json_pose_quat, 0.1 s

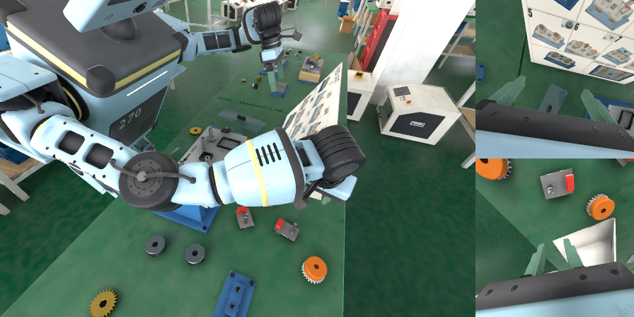R 692 -76 100, 7 33 -94, -98 21 0, 35. L 480 320 196, 31 0 -95, 1 -100 0, 110. Base. Camera 615 -452 533, -25 68 -69, 93 36 2
{"right": {"position": [0.692, -0.076, 0.100], "rotation": [0.132, -0.618, 0.768, 0.106], "gripper": 0.035}, "left": {"position": [0.480, 0.320, 0.196], "rotation": [0.000, -0.988, -0.007, -0.157], "gripper": 0.110}, "base": [0.000, 0.000, 0.000]}

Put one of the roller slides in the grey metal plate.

{"right": {"position": [0.680, -0.087, 0.101], "rotation": [0.128, -0.722, 0.677, 0.059], "gripper": 0.038}}
